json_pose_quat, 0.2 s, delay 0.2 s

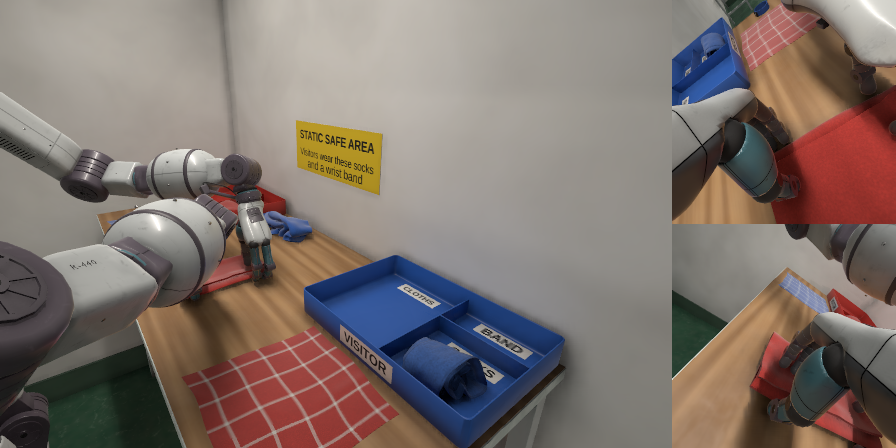R 451 -66 27, -1 16 -99, -1 99 16, 51, tips 21 22 153, 30 93 154, 6 94 154. L 611 -66 26, -1 16 -99, -1 99 16, 51, tips 21 -22 153, 30 -94 155, 6 -94 154. Base. Camera 298 -887 477, 54 76 -36, 82 -57 1
{"right": {"position": [0.451, -0.066, 0.027], "rotation": [0.002, 0.006, -0.997, -0.078], "gripper": 0.051, "thumb": [0.021, 0.022, 0.153], "index": [0.030, 0.093, 0.154], "middle": [0.006, 0.094, 0.154]}, "left": {"position": [0.611, -0.066, 0.026], "rotation": [0.004, 0.007, -0.997, -0.078], "gripper": 0.051, "thumb": [0.021, -0.022, 0.153], "index": [0.030, -0.094, 0.155], "middle": [0.006, -0.094, 0.154]}, "base": [0.000, 0.000, 0.000]}

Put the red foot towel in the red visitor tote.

{"right": {"position": [0.450, -0.066, 0.025], "gripper": 0.049, "thumb": [0.021, 0.024, 0.153], "middle": [0.006, 0.093, 0.154]}, "left": {"position": [0.611, -0.065, 0.022], "gripper": 0.049, "thumb": [0.021, -0.024, 0.153], "index": [0.030, -0.092, 0.154], "middle": [0.006, -0.092, 0.154]}}
